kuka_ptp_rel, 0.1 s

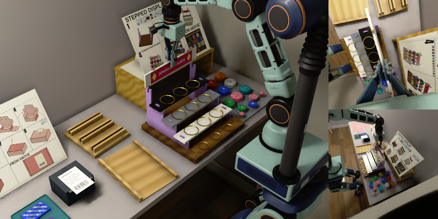R joints -4 25 -4 83 1 71 90, 557 11 278, 1 -1 -100, 100 1 1, 5. Torso joints 346. Base. Camera -510 1113 1206, 56 -56 -61, -71 -70 -1

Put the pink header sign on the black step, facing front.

PTP_REL {A1 0.10, A2 0.23, A3 -0.01, A4 -0.06, A5 0.21, A6 0.01, A7 0.12}
GRIP(0.0)
